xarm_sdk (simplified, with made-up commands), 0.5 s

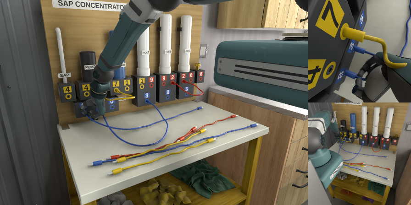R 714 327 70, 48 69 -54, -2 -61 -79, 0, tips 17 37 106, 19 55 108, 7 45 67. Camera -137 478 404, 82 -48 -32, -50 -86 1
arm.set_servo_cartesian([714.0, 327.1, 69.7, -124.5, -16.5, -24.0])
arm.set_gripper_position(0)
arm.move_thumb(17.2, 37.2, 105.5)
arm.move_index(19.4, 55.4, 107.6)
arm.move_middle(6.6, 44.5, 66.8)

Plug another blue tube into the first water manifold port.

arm.set_servo_cartesian([655.2, 311.0, 84.5, -124.5, -16.7, -23.1])
arm.set_gripper_position(78)
arm.move_thumb(17.7, 30.7, 106.0)
arm.move_index(17.2, 65.6, 107.5)
arm.move_middle(6.6, 44.0, 73.4)
